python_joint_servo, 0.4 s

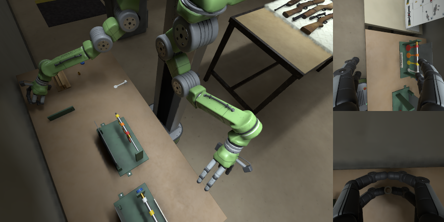R joints 15 8 34 33 21 -40 84, 683 -326 40, 66 -6 -75, -9 -100 0, 0, tips 19 -8 130, 18 5 130, -18 12 130, -18 -14 130. L joints 85 -38 79 76 65 -119 138, 218 588 261, 43 27 -86, 90 -13 41, 126, tips 18 74 147, 18 -74 147, -18 -74 147, -18 74 147. Torso joints 840. Base. Camera 507 512 948, -40 -33 -86, -77 62 12
right.servo_j([0.256, 0.136, 0.600, 0.583, 0.375, -0.700, 1.465])
right.gripper.move(0.000)
right.move_thumb(0.019, -0.008, 0.130)
right.move_index(0.018, 0.005, 0.130)
right.move_middle(-0.018, 0.012, 0.130)
right.move_ring(-0.018, -0.014, 0.130)
left.servo_j([1.487, -0.662, 1.384, 1.319, 1.130, -2.080, 2.416])
left.gripper.move(0.126)
left.move_thumb(0.018, 0.074, 0.147)
left.move_index(0.018, -0.074, 0.147)
left.move_middle(-0.018, -0.074, 0.147)
left.move_ring(-0.018, 0.074, 0.147)
torso.move(0.840)
base.move(0.000, 0.000, 0.000)

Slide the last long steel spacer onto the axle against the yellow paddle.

right.servo_j([0.255, 0.069, 0.704, 0.636, 0.382, -0.804, 1.522])
right.move_thumb(0.019, -0.006, 0.129)
right.move_index(0.018, 0.002, 0.129)
right.move_middle(-0.018, 0.009, 0.129)
right.move_ring(-0.018, -0.009, 0.129)
left.servo_j([1.486, -0.662, 1.384, 1.319, 1.129, -2.079, 2.417])
